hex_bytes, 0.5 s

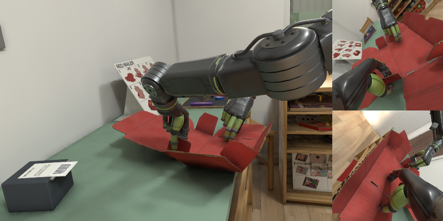R 197 335 891, -31 94 16, -52 -2 -85, 75, tips 13 4 124, 21 95 124, 6 92 125, -10 40 65, -22 39 59. L 5 286 732, -12 99 4, -38 -1 -92, 26, tips 15 -26 124, 24 -67 126, 6 -68 125, -10 -40 66, -21 -39 59. Base. Camera 1132, -2 25 97, 100 10 0

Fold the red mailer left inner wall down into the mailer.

8008008008008008003838008008008008008008008008008008008008008008007BA7C57FD80D7FE849EA08037C2801801867802800841801800800800800800800800800800
